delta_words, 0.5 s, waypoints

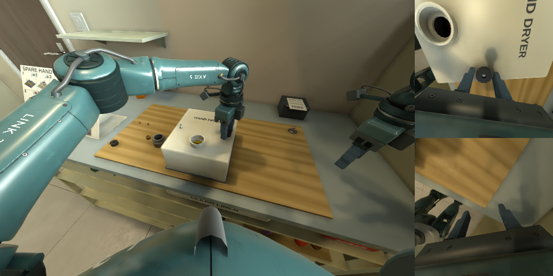R 365 277 223, 0 100 0, 89 0 46, 64. L 72 330 385, 1 100 0, 54 -1 84, 41. Base. Head 1 43. Camera 484, 0 68 73, 100 0 0

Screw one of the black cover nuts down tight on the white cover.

R right 0 L right 1 ccw 42 close 18 B500500500
